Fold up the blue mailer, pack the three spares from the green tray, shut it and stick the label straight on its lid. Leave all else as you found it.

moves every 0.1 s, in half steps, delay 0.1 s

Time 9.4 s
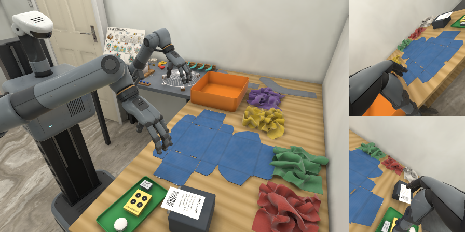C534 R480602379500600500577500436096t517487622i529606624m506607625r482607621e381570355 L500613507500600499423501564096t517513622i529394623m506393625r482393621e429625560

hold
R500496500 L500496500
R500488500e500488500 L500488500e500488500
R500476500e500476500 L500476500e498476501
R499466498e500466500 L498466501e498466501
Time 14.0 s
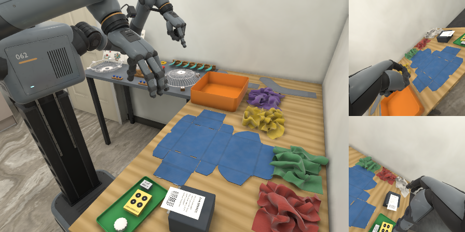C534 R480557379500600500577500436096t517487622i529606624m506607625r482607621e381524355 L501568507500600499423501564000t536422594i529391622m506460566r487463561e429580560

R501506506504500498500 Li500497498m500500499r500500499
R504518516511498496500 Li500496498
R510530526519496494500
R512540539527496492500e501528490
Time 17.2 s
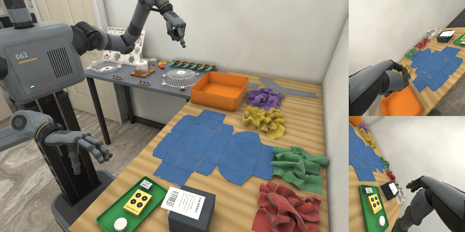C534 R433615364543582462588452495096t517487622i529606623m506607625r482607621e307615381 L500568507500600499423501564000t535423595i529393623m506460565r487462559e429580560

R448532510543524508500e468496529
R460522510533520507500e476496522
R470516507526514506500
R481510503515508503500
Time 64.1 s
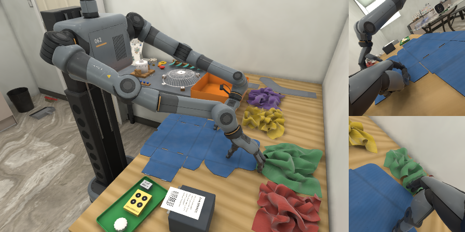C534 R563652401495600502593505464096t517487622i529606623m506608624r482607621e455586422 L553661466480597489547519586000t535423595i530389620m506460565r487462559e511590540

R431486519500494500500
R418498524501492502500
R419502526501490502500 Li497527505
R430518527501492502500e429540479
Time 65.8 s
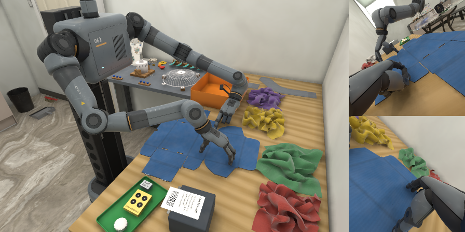C534 R537651409495600502595505471096t517487622i529606623m506608624r482607621e426608410 L553661466480597489548519586000t535423595i530390621m506460565r487462559e511590540

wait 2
L499528514
Li497527505
R503504501
R503508501
R504510500
R504510500
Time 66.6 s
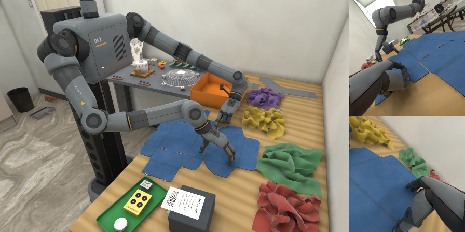C534 R537652409495600502595505471096t517487622i529606623m506608624r482607621e426608410 L553661466480597489548519586000t535423595i529390621m506460565r487462559e511590540

R503508501
R503508501
R503510501
Rm500499501 Li497526504
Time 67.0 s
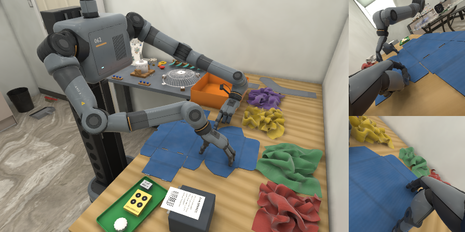C534 R537653409495600502595505471096t517487622i529606623m506608624r482607621e426608410 L552661466480597489548519586000t535423595i529391621m506460565r487462559e511590540

R496508500
R490510499 Li497525504
R487510498
R487510498m500496501
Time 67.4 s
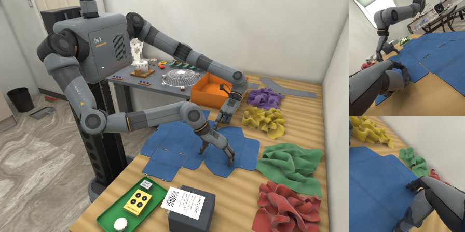C534 R537653409496600501596504471096t517487622i529606623m506610624r482607621e425609410 L552661466480597489548519586000t535423595i529390620m506460565r487462559e511590540

R486510496
R486510496m500494501
R492512498m500493501 Li497526505
hold
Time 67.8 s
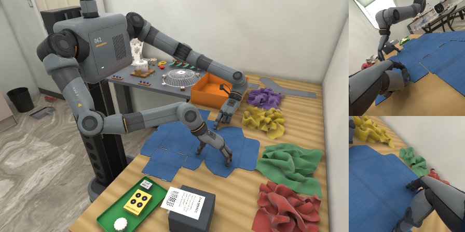C534 R534653408497600501596504471096t517487622i529606623m506611624r482607621e422610409 L552661466480597489548519586000t535423595i530390620m506460565r487462559e511590540

Rm500492502
Rm500492502
Rm500491502 Li497526506
hold
Rm500490502
Li497526505
Rm500490502
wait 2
Rm500491502
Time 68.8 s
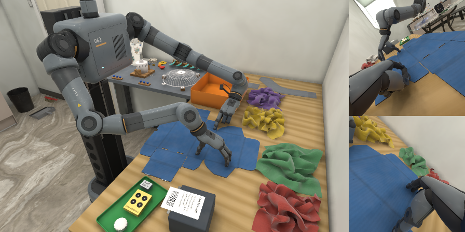C534 R534653408497600501596503471096t517487622i529606623m506607625r482607621e422610409 L552661466480597489548519586000t535423595i529390621m506460565r487462559e511590540

hold
Rm500491502 Li497525505
hold
hold
hold
Li498524505
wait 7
Rm500492501 Li498524504
hold
Rm500493501
hold
hold
Rm500494502
hold
Li497525505
hold
hold
Rm500495501 Li497525506
hold
hold
hold
hold
hold
Rm500496501
hold
hold
hold
Rm500496500
hold
hold
Rm500496501
Li497525505
hold
Rm500496502
hold
hold
hold
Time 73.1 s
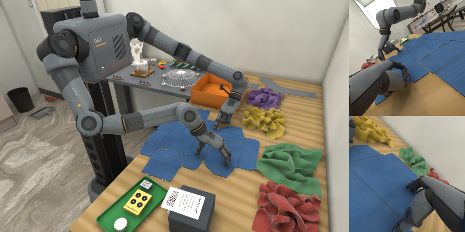C534 R534653408497600501596503471096t517487622i529606623m506607625r482607621e422610409 L552661467480597490548519586000t535423595i530390621m506460565r487462559e511590540

hold
hold
Rm500497501
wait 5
Li498524504
hold
hold
hold
Li497525505
hold
Li497526505
hold
R499510498
R505496497501500506500m500498501
R517482493498500505500
R541480484496500505500
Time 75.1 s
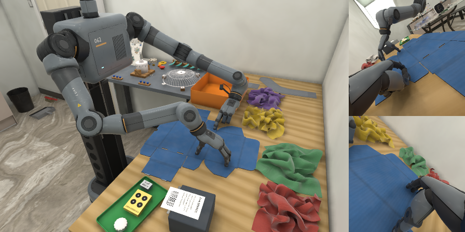C534 R533653408496600501596504471096t517487622i529606623m506606625r482607621e422610409 L552661466480597490548519586000t535423595i530390620m506460565r487462559e511590540

R563490477492500507500m500501499 Li497527506
R574498473490498508500m500502499
R575502475489498506500
R560510472 Li497526506
